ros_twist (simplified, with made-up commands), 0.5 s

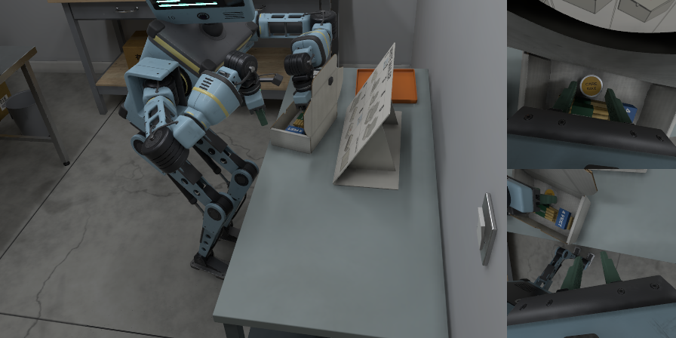R 410 -206 982, 9 26 -96, 57 -80 -17, 33. L 488 25 843, 26 -1 -96, -4 -100 0, 53. Base. Camera 1046 -1347 1832, -40 67 -62, 89 44 -10

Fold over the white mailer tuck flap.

right_twist: {linear: {x: 0.000, y: 0.000, z: 0.000}, angular: {x: 0.00, y: 0.00, z: 0.00}}
right_gripper: {position: 0.033}
left_twist: {linear: {x: -0.019, y: 0.000, z: 0.141}, angular: {x: 0.00, y: 0.00, z: 0.00}}
left_gripper: {position: 0.053}
cmd_vel: {linear: {x: 0.000, y: 0.000}, angular: {z: 0.000}}
